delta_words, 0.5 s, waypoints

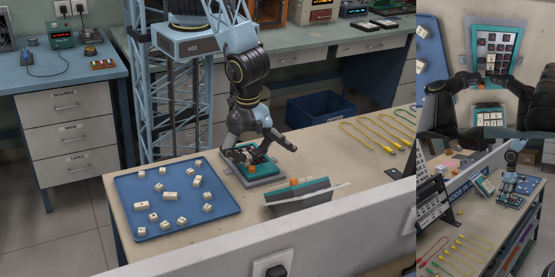R 120 638 883, 9 100 3, 92 -9 39, 15, tips 0 -20 158, 30 123 159, 0 18 160, -30 123 159. Camera 686, 1 55 84, 100 -1 0

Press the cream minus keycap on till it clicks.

R right 12 down 9 away 4 ccw 1 open 1t500500500i500502498m500500500r500502498
